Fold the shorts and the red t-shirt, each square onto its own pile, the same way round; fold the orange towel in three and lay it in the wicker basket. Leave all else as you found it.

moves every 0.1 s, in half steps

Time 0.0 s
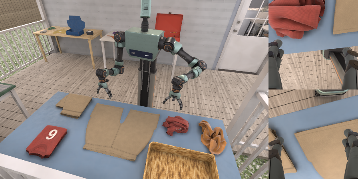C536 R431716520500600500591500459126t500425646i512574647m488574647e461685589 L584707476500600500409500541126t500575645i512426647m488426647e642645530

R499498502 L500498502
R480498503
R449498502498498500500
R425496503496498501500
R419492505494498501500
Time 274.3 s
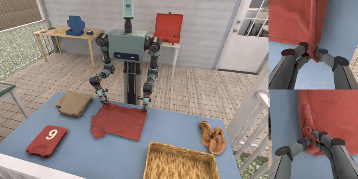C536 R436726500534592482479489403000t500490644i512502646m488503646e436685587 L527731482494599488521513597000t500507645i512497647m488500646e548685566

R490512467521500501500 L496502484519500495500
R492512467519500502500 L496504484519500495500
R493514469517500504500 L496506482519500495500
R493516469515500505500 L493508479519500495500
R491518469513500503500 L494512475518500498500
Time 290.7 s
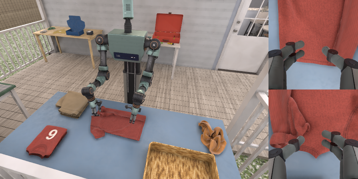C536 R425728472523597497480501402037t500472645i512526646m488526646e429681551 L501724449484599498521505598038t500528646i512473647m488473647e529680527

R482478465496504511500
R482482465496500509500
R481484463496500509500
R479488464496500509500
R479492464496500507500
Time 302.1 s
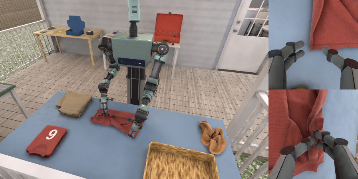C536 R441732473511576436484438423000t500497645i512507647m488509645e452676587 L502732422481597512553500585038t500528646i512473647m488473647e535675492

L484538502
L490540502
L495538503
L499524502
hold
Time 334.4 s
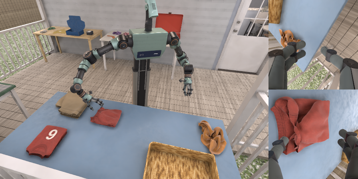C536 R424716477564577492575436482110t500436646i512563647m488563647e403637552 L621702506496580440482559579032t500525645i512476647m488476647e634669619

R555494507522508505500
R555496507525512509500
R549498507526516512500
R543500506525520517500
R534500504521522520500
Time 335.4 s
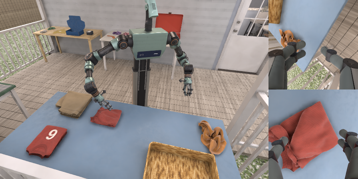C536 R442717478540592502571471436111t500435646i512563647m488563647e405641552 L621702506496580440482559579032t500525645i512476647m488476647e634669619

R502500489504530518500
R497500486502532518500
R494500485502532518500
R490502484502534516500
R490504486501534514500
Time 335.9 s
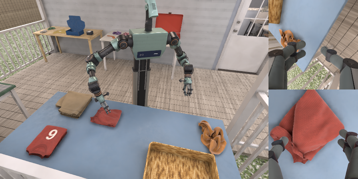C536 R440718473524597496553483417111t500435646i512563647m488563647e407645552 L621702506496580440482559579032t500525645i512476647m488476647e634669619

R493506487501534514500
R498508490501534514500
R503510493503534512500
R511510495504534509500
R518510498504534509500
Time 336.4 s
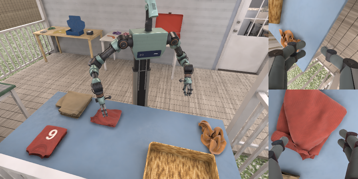C536 R440721470512599493527490404111t500435646i512563647m488563647e413653551 L621702506496580440482559579032t500525645i512476647m488476647e634669619

R527510500504536509500
R531510501506536507500
R537510501508536506500
R544508502510534506500
R550504503510534506500
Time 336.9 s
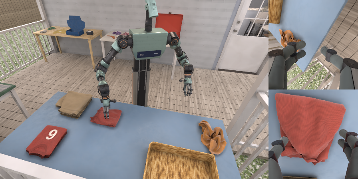C536 R448724470503600497495497400111t500435646i512563647m488563647e426666549 L621702506496580440482559579032t500525645i512476647m488476647e634669619

R550500503508532506500
R534498504505520503500
hold
R499500502500500500500
hold
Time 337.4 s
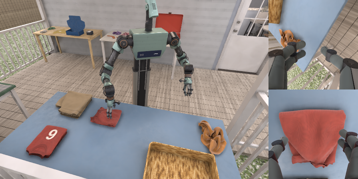C536 R455724471500600500480500402111t500435646i512563647m488563647e434672547 L622702506496580440481559579032t500525645i512476647m488476647e634669619

hold
R506514499
R512528497
R514536497
R513536495
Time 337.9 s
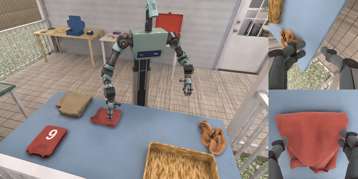C536 R457729470500600500480501402111t500435646i512563647m488563647e439674547 L622702506496580440481559579032t500525645i512476647m488476647e634669619

R513536495500500500500
R512534497
R506530499
R502524501500500500500
R499518502
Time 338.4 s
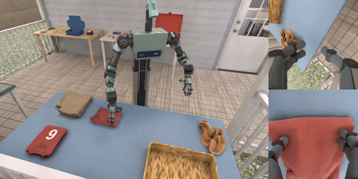C536 R459738469500600501480501402111t500435646i512563647m488563647e445677547 L622702506496580440481559579032t500525645i512476647m488476647e634669619

R499514502
R500508502
R500504502
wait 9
Rt500500499
hold
hold
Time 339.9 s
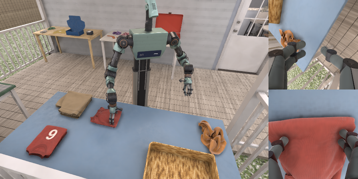C536 R459740469500600501480501402111t500435645i512564647m488564647e445677547 L622702506496580440481559579032t500525645i512476647m488476647e634669619

hold
Rm500500499
Rt500500501
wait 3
R496500499500512500500i500499500m500500501
R491500496500522500500
R488500495500528500500m500499501
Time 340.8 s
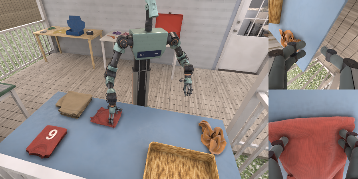C536 R459740468500600501472501404112t500435646i512563647m488564646e445677546 L622702506496580440481559579032t500525645i512476647m488476647e634669619

R488498495500528500500
R486498495500528500500
R487500497500528500500
R487500497500530500500i500501499
R489498496500528500500t500501499
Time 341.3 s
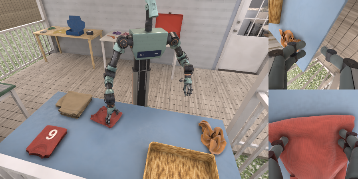C536 R455740467500600501448501414111t500435646i512563647m488563647e443676545 L622702506496580440481559579032t500525645i512476647m488476647e634669619

R489498496500528500500
R489500496500528500500i500501500
R488500495500528500500
R488498495500528500500i500500501
R488498495500528500500t500500501
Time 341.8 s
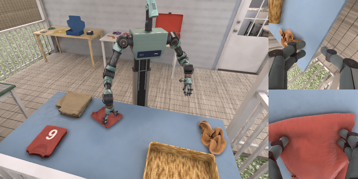C536 R453740465501600501428501430111t500436645i512564646m488563647e442675543 L622702506496580440482559579032t500525645i512476647m488476647e634669619

R489498496500528500500
R489498496500528500500
R489500496500528500500
R489500496500528500500
R489498496500528500500
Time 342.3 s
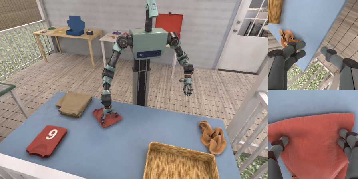C536 R450740464501600501413501451111t500436646i512563647m488563647e441674542 L622702506496580440482559579032t500525645i512476647m488476647e634669619

R489498496498528500500
R489500496498528500500
R489500496500528500500
R488498495500528500500
R488498495500528500500
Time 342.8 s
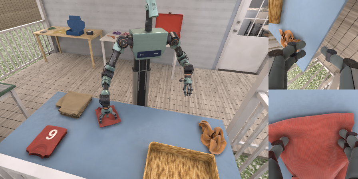C536 R447740462501600500403501474111t500436646i512563647m488563647e440673541 L622702506496580440482559579032t500525645i512476647m488476647e634669619

R489498496500528498500
R489498496500530498500m500500499
R489498496500528500500
R488500495500528500500m500501500
R488500495500528500500
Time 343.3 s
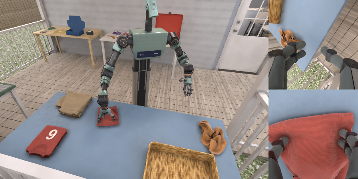C536 R444740461501600500400501500111t500436646i512563647m488563646e439672539 L622702506496580440482559579032t500525645i512476647m488476647e634669619

R489498496500528500500
R489498496500528500500
R494500499500518500500m500499500
R498500500
Ri500500499
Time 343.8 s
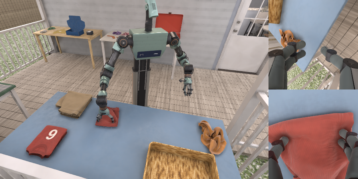C536 R442740460501600500402501518111t500436646i512563646m488563646e438671538 L622702506496580440482559579032t500525645i512476647m488476647e634669619

hold
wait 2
R500498502500508500500
R500498502500514500500i500500501
R500500502500518500500
R500500502500518500500
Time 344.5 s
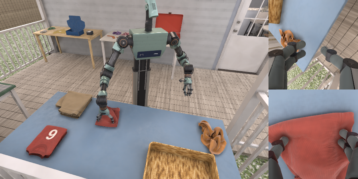C536 R442740460501600500403501526111t500436646i512564646m488563646e438671538 L622702506496580440482559579032t500525645i512476647m488476647e634669619

R500500502500518500500t500500499
R500498502498516500500
R500498502498510500500
R498498500500504500500t500499500
hold
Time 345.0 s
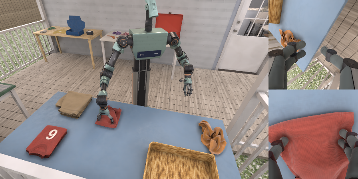C536 R442740460501600500407501536111t500436645i512564647m488563646e438671539 L622702506496580440482559579032t500525645i512476647m488476647e634669619

R500500502
hold
Rm500500501
Rt500500501
R500500502
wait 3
Ri500500499m500500499
hold
hold
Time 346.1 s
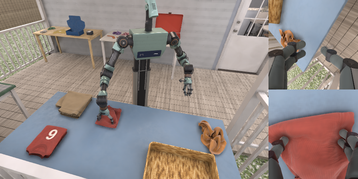C536 R442741460501600500407501536111t500435646i512563646m488563647e438671539 L622702506496580440482559579032t500525645i512476647m488476647e634669619

R500476502t500508500i500492501m500493500 L507510494502496501500t500505500i500495500m500495500
R500452502500502500500t500511499i500486500m500488500 L515522486507492504500
R500442500t500511499m500488500 L518528481510490506500
R496442501500498500500t500507499i500488500m500488500 L516528480510490506500
R490446500499490494500t500505500i500487500m500488500 L511528479510492506500
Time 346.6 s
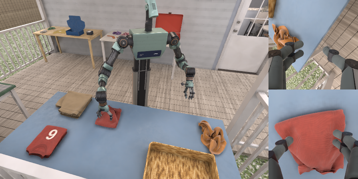C536 R442728459501600499406501535084t500448645i512548646m488549646e434669539 L625708502496583445473552581042t500530645i512471647m488471647e629674613

R479456499500482490500t500504500i500487500m500488500 L508528480510494508500
R479466499499474488500t500506500i500488500m500488500 L501528479511494510500
R483472498499468488500t500508500i500488500m500488500 L494528477511494510500
R489480498497464488500t500509500i500495500m500489500 L490528476511494510500
R491484498497464488500t500509500i500495500m500495500 L486526477511496512500
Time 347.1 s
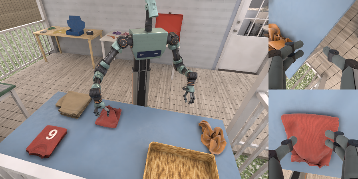C536 R438721459512599500401512509059t500457645i512533646m488532647e426662538 L624716496491588453465541584042t500530645i512471647m488471647e621680602

R492488500496466491500t500512500i500496500m500495500 L483522479511498512500
R492488500496466491500t500508500i500500501m500499500 L478520478511500512500
R492490502493464489500t500512498i500490498m500488498 L475516479511502512500
R494492501493464489500t500502500i500498500m500499500 L473514480509502512500
R492494500494466491500t500507499i500494499m500495499 L471512480509502510500
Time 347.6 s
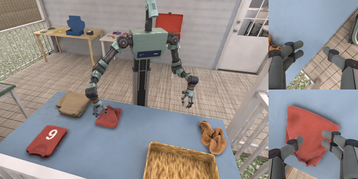C536 R436719458521598501405520477040t500469645i512527646m488526646e423659538 L617721490481590462462529588042t500530645i512471647m488471647e614682590

R492494500491466490500t500500501i500503501m500504501 L469510481509502510500
R494494499491466490500 L469506483509504510500
R494496499489466490500 L469506483507504511500
R491496498489466490500 L467504483507504511500
R489498498488466491500 L465502484507506511500
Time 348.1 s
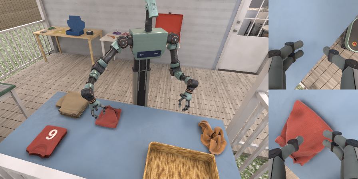C536 R434719457530595500419525447042t500470645i512529647m488529647e421657537 L608723485471591469462519591042t500530645i512471647m488471647e608683580

R491498498488468491500 L466500485506506509500
R492500500488468491500 L466500485506506509500
R490500500486468491500 L466498487506506509500
R489500498483468490500 L466496485506506509500
R487500499483470490500 L464496488506506509500
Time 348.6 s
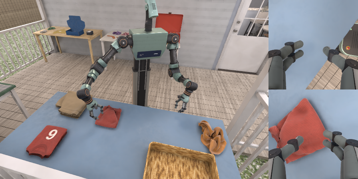C536 R431719456539592498441523423042t500470645i512529647m488529647e420655536 L599723480462590477466510594042t500530645i512471647m488471647e603682572

R487500499482470492500 L466494487504506509500
R487502499480468492500 L465492490504508509500
R487504499480470492500 L465492490504508509500
R485504497480472492500 L465492490506508507500
R485504497478472493500 L465490490506508507500
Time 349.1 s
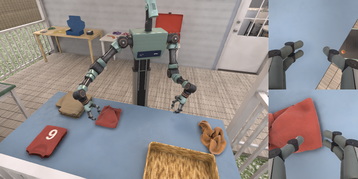C536 R427721455546588493465511407042t500470645i512529647m488529647e420654535 L589722477454588484473503596042t500530645i512471647m488471647e598680565

R483504498478472495500 L465490492504508507500
R484506500478474495500 L467490491504508507500
R490502502485484497500 L479492497
R499498502494494499500 L494496499500502502500
hold
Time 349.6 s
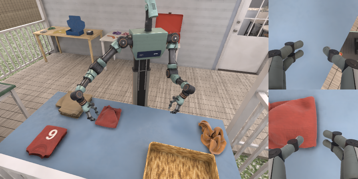C536 R425722454551586490480500402042t500470645i512529647m488529647e419653534 L583720476450586488477500597042t500530645i512471647m488471647e595678560

hold
L503498503
hold
hold
R503496503
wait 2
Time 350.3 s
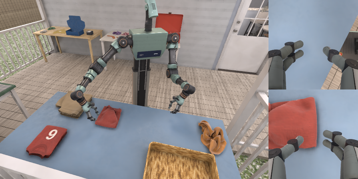C536 R425722454550586490480500402042t500470645i512529647m488529647e419653534 L583720476450586488477500597042t500530645i512471647m488471647e595678560

hold
R502496501
R504496501 B500499499
R511498502 B501498498
R515498501500498500500 B501497497
R516498500 B501496496
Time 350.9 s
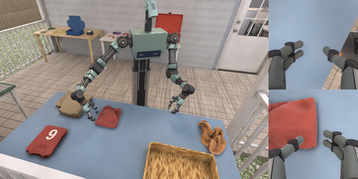C536 R425722454550586490480500402042t500470645i512529647m488529647e419654534 L582720475450586488477500597042t500530645i512471647m488471647e594678560

R520498499500498500500 B501495495
R523498501500498500500 B502494494
R527496500500496500500 B502493493
R533496500 B502492492
R536498498500496500500 B502491491
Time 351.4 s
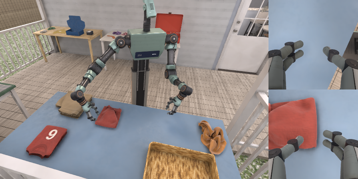C536 R425722454550586490480501402042t500470645i512529647m488529647e416655536 L575720472450586490480500598042t500530645i512471647m488471647e590678556

R539498499500496500500 B503491490
R541496499498496500500 B503490489
R545498498500496500500 B503489489
R549498497500494500500 B503487488
R550496496500494498500 B504487487
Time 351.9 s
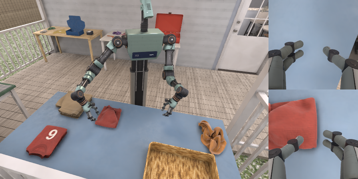C536 R426722454550586490480500402042t500470645i512529647m488529647e412659537 L566720468449586491484500599042t500530645i512471647m488471647e584678551

R553496498500494500500 B504486486
R555498497500494500500 B504486486
R560498494500494500500 L502498501 B504485485
R561496496500494500500 B504485484
R563496495500494500500 B504485484
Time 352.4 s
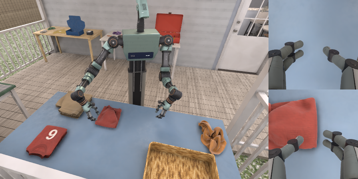C536 R425722454550586490480501402042t500470645i512529647m488529647e408664539 L550720462449586494490500599042t500530645i512471647m488471647e574678545

R561498496500494500500 B504485484
R565498495498494500500 B505484483
R567496496500492500500 B505483483
R567498495500492500500 B505483483
R566498493500492498500 B504483483
